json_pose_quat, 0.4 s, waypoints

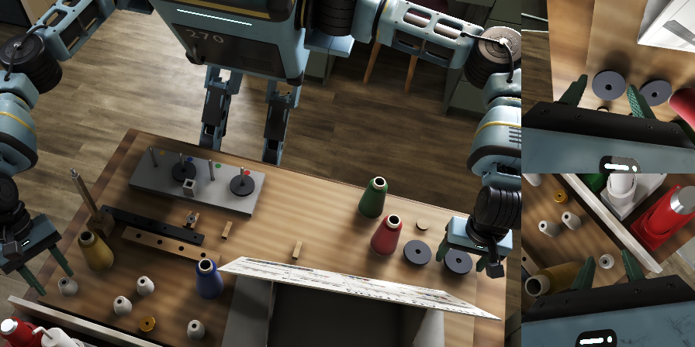R 739 -136 77, 25 43 -86, 86 -51 0, 48. L 435 627 32, 1 -1 -100, 2 -100 1, 72. Base. Camera 985 360 966, -56 -17 -81, -30 95 0
{"right": {"position": [0.739, -0.136, 0.077], "rotation": [0.130, -0.839, -0.478, -0.226], "gripper": 0.048}, "left": {"position": [0.435, 0.627, 0.032], "rotation": [0.006, 1.000, 0.011, 0.005], "gripper": 0.072}, "base": [0.000, 0.000, 0.000]}

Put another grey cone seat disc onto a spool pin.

{"right": {"position": [0.740, -0.137, 0.077], "rotation": [0.130, -0.840, -0.476, -0.225]}, "left": {"position": [0.435, 0.626, 0.032], "gripper": 0.032}}
